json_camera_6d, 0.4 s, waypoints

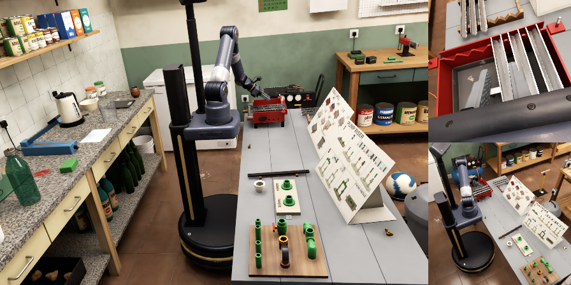R 361 -295 2199, 83 54 18, -9 44 -89, 29. Base. Camera 914, -10 -89 -44
{"arm": {"position": [0.361, -0.295, 2.199], "rotation": [0.558, -0.719, -0.415, -0.091, 0.443, -0.892], "gripper": 0.029}, "base": [0.000, 0.000, 0.000]}

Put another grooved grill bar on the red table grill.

{"arm": {"position": [0.362, -0.295, 2.198], "rotation": [0.557, -0.719, -0.415, -0.092, 0.443, -0.892], "gripper": 0.029}, "base": [-0.001, 0.004, 0.000]}
